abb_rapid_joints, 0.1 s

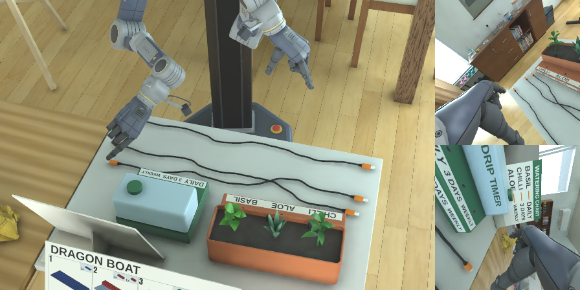R joints 30 29 -59 85 -34 -83 25, 557 -286 882, 2 -69 -73, 98 -14 15, 72, tips 15 -12 123, 15 106 124, 6 43 74, -10 40 66, -21 39 60. L joints -40 46 26 101 -64 -115 39, 479 175 1037, 0 -1 -100, -46 -89 1, 72, tips 15 12 123, 15 -106 124, 6 -44 75, -10 -40 66, -21 -39 60. Torso joints 606. Base. Camera 1593 76 2045, -66 -6 -75, -4 100 -5
T_ROB_R: MoveAbsJ [30.3,28.7,-59.3,85.1,-34.0,-83.0,24.6], vmax, fine, tool0;
T_ROB_R: g_MoveTo 71.7;
T_ROB_R: Set_thumb [15.1,-12.3,123.0];
T_ROB_R: Set_index [15.5,105.5,123.8];
T_ROB_R: Set_middle [5.9,43.3,74.0];
T_ROB_R: Set_ring [-10.1,40.1,66.5];
T_ROB_R: Set_little [-21.2,39.0,59.9];
T_ROB_L: MoveAbsJ [-40.2,46.2,25.6,100.5,-63.8,-115.4,39.2], vmax, fine, tool0;
T_ROB_L: g_MoveTo 72.0;
T_ROB_L: Set_thumb [15.1,12.3,123.0];
T_ROB_L: Set_index [15.5,-105.5,123.8];
T_ROB_L: Set_middle [5.9,-44.0,74.9];
T_ROB_L: Set_ring [-9.7,-40.0,66.4];
T_ROB_L: Set_little [-21.1,-39.0,60.1];
Set_torso [605.7];
Set_base [0.0,0.0,0.0];

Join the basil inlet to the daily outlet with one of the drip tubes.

T_ROB_R: MoveAbsJ [34.1,27.5,-62.4,85.9,-32.5,-82.3,19.8], vmax, fine, tool0;
T_ROB_R: g_MoveTo 71.6;
T_ROB_R: Set_thumb [14.9,-12.0,123.1];
T_ROB_R: Set_index [15.7,105.6,124.2];
T_ROB_R: Set_middle [5.9,43.3,73.8];
T_ROB_R: Set_ring [-10.2,40.2,66.3];
T_ROB_R: Set_little [-20.9,39.1,59.9];
T_ROB_L: g_MoveTo 71.6;
T_ROB_L: Set_thumb [15.0,11.9,123.1];
T_ROB_L: Set_index [15.7,-105.6,124.2];
T_ROB_L: Set_middle [5.8,-43.1,75.3];
T_ROB_L: Set_ring [-9.8,-40.0,66.2];
T_ROB_L: Set_little [-20.9,-39.1,60.1];
Set_base [-0.1,0.0,0.0];
